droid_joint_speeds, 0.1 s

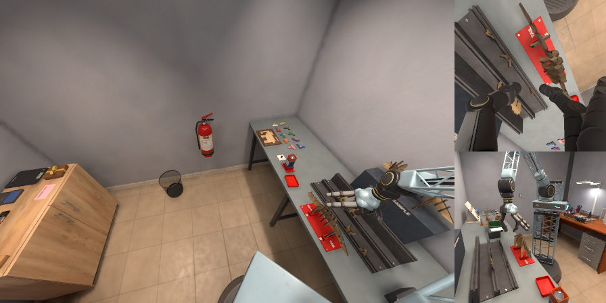R joints 33 37 27 115 -22 32 -95, 647 -104 207, 3 7 -100, -20 98 6, 35, tips 0 -30 176, 30 125 157, 0 28 178, -30 125 157. Torso joints 680. Base. Camera 8 248 979, 59 39 -71, 55 -83 0

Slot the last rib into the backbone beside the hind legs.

[-0.17, 0.13, -0.31, -0.29, 0.20, -0.08, 0.69, 0.77, 0.000, 0.000, 0.000, 0.000, 0.000, 0.000, 0.000, 0.000, 0.000, 0.000, 0.000, 0.000, 0.000, 0.000, 0.000, 0.00]
